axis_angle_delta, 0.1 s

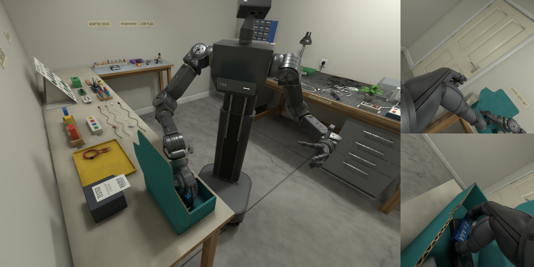R 596 -41 36, 18 -4 -98, 49 87 5, 46, tips 12 6 104, 20 64 105, 5 65 105, -8 35 47, -18 35 42. L 345 345 193, 42 -90 11, -91 -42 4, 81, tips 13 10 103, 18 -89 104, 3 -89 105, -11 -90 102, -24 -88 86. Base. Camera 1003 146 627, -78 -28 -57, -37 93 4

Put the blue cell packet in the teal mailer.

right position: 0.0 0.0 0.0; gripper: 3.1; thumb: 0.1 1.0 0.0; index: 0.0 -0.5 0.0; middle: 0.0 -0.4 -0.1; ring: 0.0 0.0 0.0; little: 0.0 0.0 0.0
left position: 0.0 0.0 0.0; rotation: 0.60 -0.71 0.37 0.1
base: 0.0 0.0 0.0
